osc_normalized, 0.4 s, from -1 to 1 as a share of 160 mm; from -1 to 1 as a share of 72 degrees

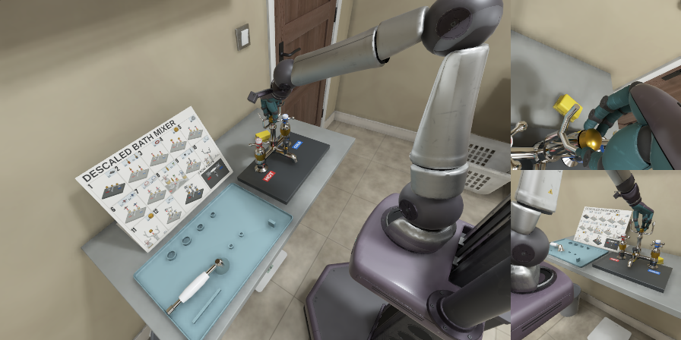R 586 -108 1027, -2 -13 -99, 92 -40 4, 17, tips 14 30 124, 24 62 126, 6 63 125, -10 42 56, -22 42 51. Base. Camera 120 470 1504, 50 -50 -71, -76 -65 -9

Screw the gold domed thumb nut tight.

[0.006, 0.002, 0.006, -0.002, -0.002, -0.189, 0.53, -0.025, -0.135, 0.037, 0.008, 0.084, 0.020, 0.002, 0.079, 0.027, 0.009, -0.002, 0.001, 0.000, 0.000, 0.000, 0.000, 0.000, 0.000]
